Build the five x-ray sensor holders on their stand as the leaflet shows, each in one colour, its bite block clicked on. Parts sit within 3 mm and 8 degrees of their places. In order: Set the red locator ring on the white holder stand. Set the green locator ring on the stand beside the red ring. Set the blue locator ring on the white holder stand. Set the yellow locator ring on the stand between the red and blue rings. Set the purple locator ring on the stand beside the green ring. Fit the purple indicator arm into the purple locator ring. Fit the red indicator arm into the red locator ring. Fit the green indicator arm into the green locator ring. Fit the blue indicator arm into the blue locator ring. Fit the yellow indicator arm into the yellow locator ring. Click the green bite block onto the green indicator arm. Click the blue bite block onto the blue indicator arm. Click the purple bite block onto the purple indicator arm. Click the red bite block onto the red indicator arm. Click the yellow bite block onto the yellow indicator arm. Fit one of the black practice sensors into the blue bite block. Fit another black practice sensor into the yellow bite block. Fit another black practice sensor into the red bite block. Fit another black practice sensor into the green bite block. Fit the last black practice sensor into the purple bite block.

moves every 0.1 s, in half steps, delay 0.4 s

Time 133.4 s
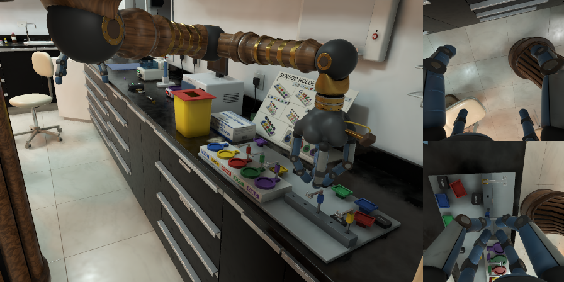C522 R570594411503600502404503529021t500479679i520500679m500520679r480500679e501523488 L380561544500600500590500456196t500610679i610500679m500390679r390500679e277479534

R499508498t500505500i495500500m500494500r507500500
R499504498t500501500i494500500m500494500r502500499
Rt500501499i499500499m500498499r503500498
Rt500505497i493501495m501492495r509499494
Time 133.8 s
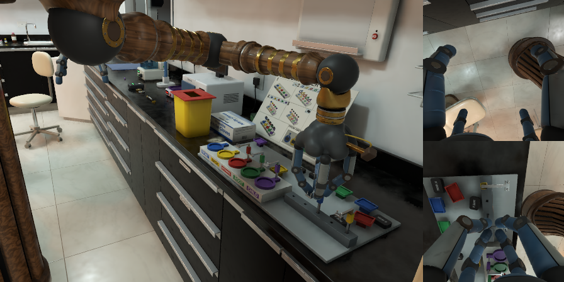C522 R570599410503600502404502529013t500484679i516500679m500516679r484500680e502527487 L380561544500600500590500456196t500610679i610500679m500390679r390500679e277479534

Rt500510494i487501491m501487491r516499491
Rt500513493i482502489m501483489r520498489
R498496496i484502491
R498486496i486503492r517498490
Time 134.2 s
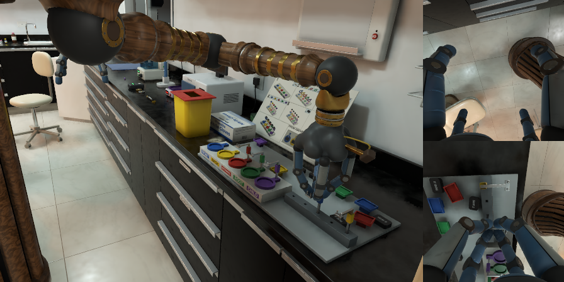C522 R570599410504600502404503529009t500485679i515499679m499514679r485501679e502527487 L380561544500600500590500456196t500610679i610500679m500390679r390500679e277480534

R499472498r517498489
R499456498i486504492
R498446501
R496452515
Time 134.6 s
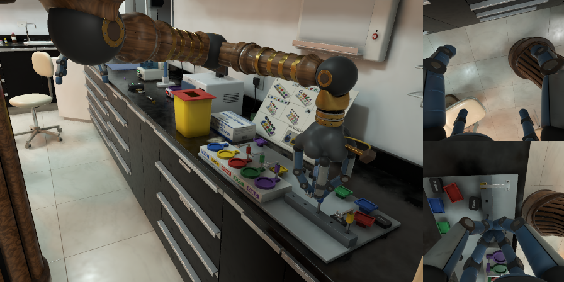C522 R570598410504600502404503529006t500487678i512498677m499512678r488502679e502527487 L380561544500600500590500456196t500610679i610500679m500390679r390500679e277480534

R489466534
R478476558498500501500
R469484577i486505492m502484490r518497489
R461490590499500503500
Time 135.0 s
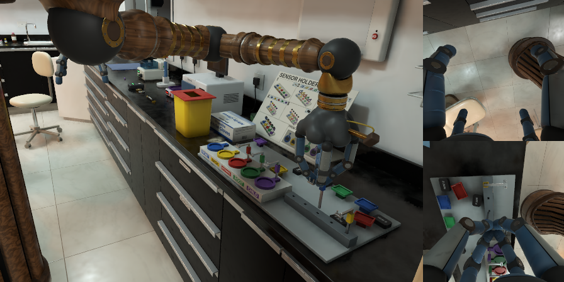C522 R570588411504600503404503529006t500487678i512498677m499512678r488502678e501521489 L380561543500600500590500456196t500610679i610500679m500390679r390500679e277480534

R458494593e409504532
R456496594501498502500e404502530
R456498592e404496525
R455500590e408496519
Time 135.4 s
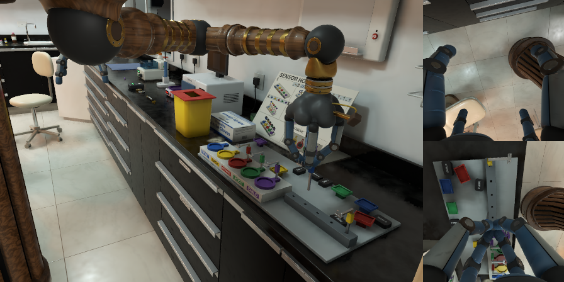C522 R563584431503600501404502529006t500487678i512498677m499512678r488502678e485518496 L380561544500600500590500456196t500610679i610500679m500390679r390500679e277479534

R453500591501498502500e412496513
R453500591500498504500t500510494i487506492m502484491r518496489e415500510
R452500589
R452502589
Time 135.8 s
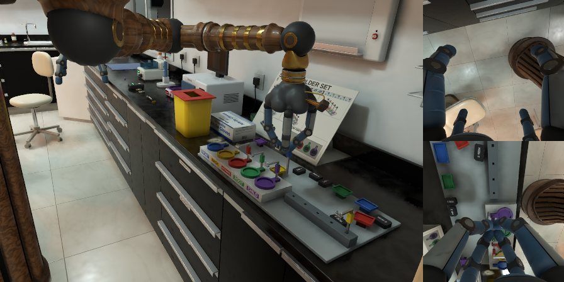C522 R553584452503600501404502528006t500487678i512498677m499512678r488502678e464518502 L380561544500600500590500456196t500610679i610500679m500390679r390500679e277480534

R450502588501498502500
R447500587
R447500587r519495488
R447502587501500502500
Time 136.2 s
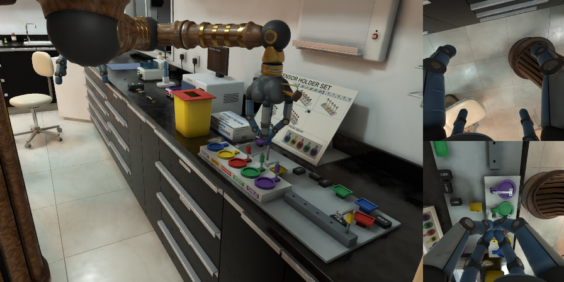C522 R542585472501600500404501528006t500487678i512499677m499513678r488502678e444518504 L380561544500600500590500456196t500610679i610500679m500390679r390500679e277480534

R446502585
R444502580502498504500i487507492e442500488
R443500574e449500488
R450500560e458502488
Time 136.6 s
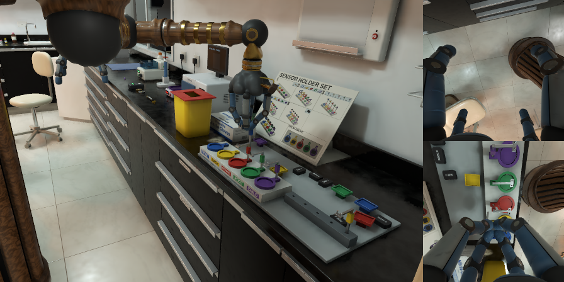C522 R529585493500600500404501527006t500487678i512498677m499512678r488502678e428517502 L380561544500600500590500456196t500610679i610500679m500390679r390500679e277480534

R459500545
R473500527
R484500514
R494498505
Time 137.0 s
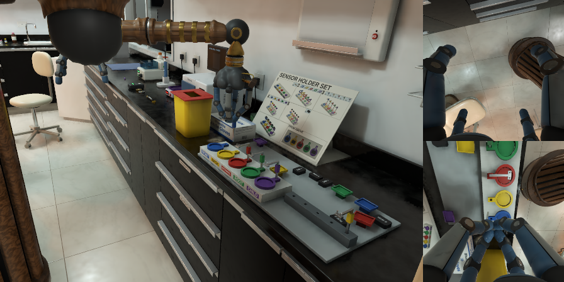C522 R518585507499600500404499526006t500487678i512499677m499513678r488502678e415517499 L380561544500600500590500456196t500610679i610500679m500390679r390500679e277479534

Ri488508493m503484490r520494487
hold
hold
hold
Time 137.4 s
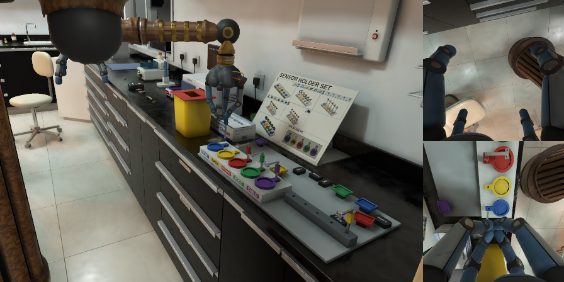C522 R514585512499600500404499526006t500487678i512499677m499513678r488502678e412516498 L380561544500600500590500456196t500610679i610500679m500390679r390500679e277479534

hold
R502498495
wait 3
R504506494
R507514490
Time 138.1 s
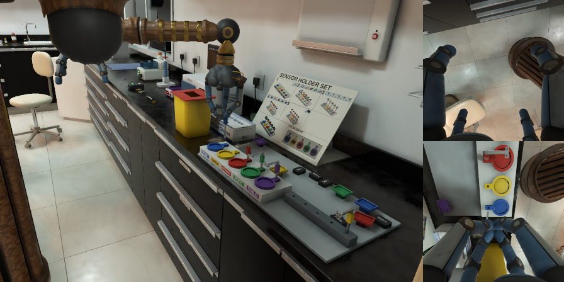C522 R514585512499600500403499526006t500487678i513499678m499512678r488502678e412516498 L380561544500600500590500456196t500610679i610500679m500390679r390500679e277479534

R507518490
R505520491501498502500
R502520495
R501518497
R501518497
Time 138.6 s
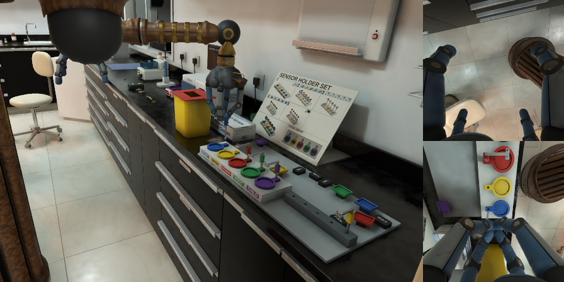C522 R515588511499600500403499526006t500487678i513499678m499512678r488502678e413518498 L380561544500600500590500456196t500610679i610500679m500390679r390500679e277479534

R500522496i488509493r521493486
R500524496
R501522497
R501518497
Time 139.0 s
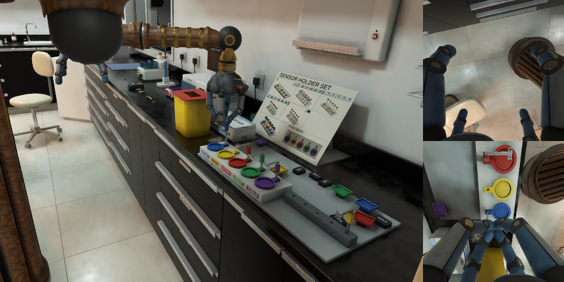C522 R515592510498600501403498525006t500487678i513499678m499512678r488502678e413520498 L380561544500600500590500456196t500610679i610500679m500390679r390500679e277479534

R501514497t500507496i491504495m503488493r516496490
R501508497t500502499i497502499m501496498r506498497
R501504497t500499500i501500500m500501500r499500500
R501500497t500499500m500501500
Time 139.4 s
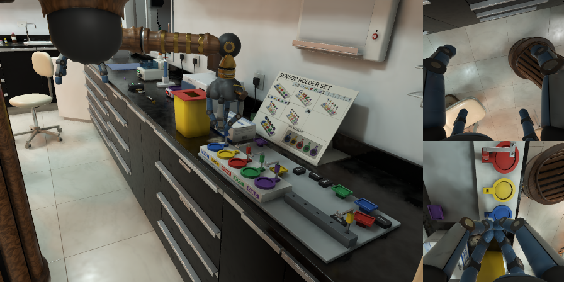C522 R515597510498600501403498525006t500487678i513499678m499513678r488502678e413522498 L380561544500600500590500456196t500610679i610500679m500390679r390500679e277479534

R501498497t500498500i502501500m500502500r498500500
R501498497t500498499i503501499m500502499r498499499
Rt500495500i505501500m500505500r494499500
Rt500494501i507501501m501506500r493498500
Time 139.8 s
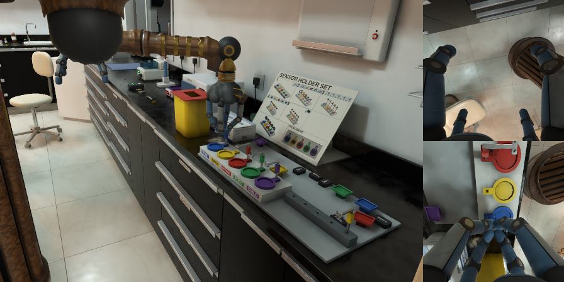C522 R515599510498600501403498525009t500486678i514498678m499514679r486503679e413523498 L380561544500600500590500456196t500610679i610500679m500390679r390500679e277479534

Rt500496501i505501501r495498500
Ri502501501m501502501
R501492497t500501500r500499500
R501480497m500499500
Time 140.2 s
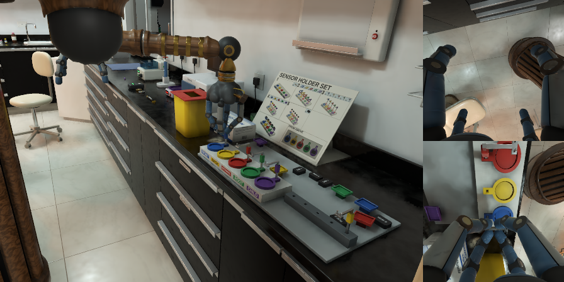C522 R515599510498600501403498525020t500480679i520499678m499519678r480501678e413523498 L380561544500600500590500456196t500610679i610500679m500390679r390500679e277479534

R502466495
R505450487
R514444472
R526450451
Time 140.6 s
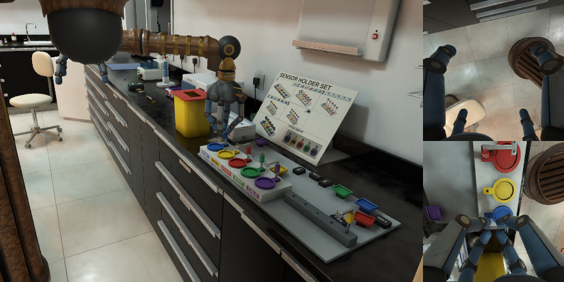C522 R515597510498600501403498525021t500480679i521500679m500521679r479500678e413522498 L380561544500600500590500456196t500610679i610500679m500390679r390500679e277479534

R540462432500500500500e535496511
R548476417e545502513
R551488409499500498500
R551494407
